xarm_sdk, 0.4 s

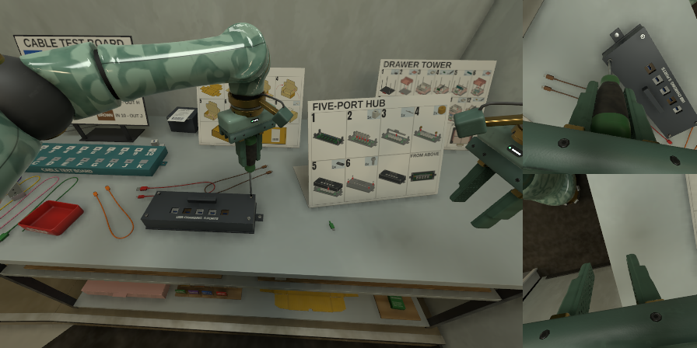R 377 -314 230, 0 -1 -100, 100 -1 0, 39. L 538 49 189, 1 1 -100, -63 78 0, 29. Base. Camera 171 4 475, 74 4 -68, 5 -100 0
right.set_servo_cartesian([376.6, -313.9, 229.7, -179.9, 0.3, 89.6])
right.set_gripper_position(305)
left.set_servo_cartesian([537.9, 49.3, 188.9, -179.9, 1.0, -140.9])
left.set_gripper_position(222)
base.move(0.0, 0.0, 0.0)

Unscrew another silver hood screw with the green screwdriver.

right.set_servo_cartesian([377.1, -314.0, 229.6, -179.9, 0.3, 89.6])
left.set_servo_cartesian([538.5, 48.9, 185.4, -179.8, 0.4, -85.6])
left.set_gripper_position(147)
base.move(-0.2, 0.0, 0.0)
